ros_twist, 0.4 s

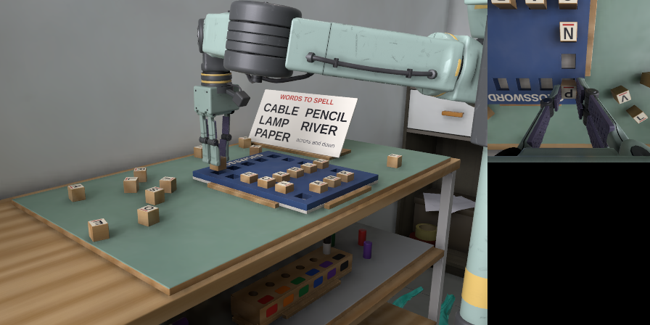R 675 290 72, 0 0 -100, -41 91 0, 25. Base. Camera -298 618 335, 90 -36 -27, -37 -93 -1

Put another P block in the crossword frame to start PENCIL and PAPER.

twist: {linear: {x: 0.000, y: -0.001, z: -0.009}, angular: {x: 0.00, y: 0.01, z: 0.00}}
gripper: {position: 0.016}
cmd_vel: {linear: {x: 0.000, y: 0.000}, angular: {z: 0.000}}
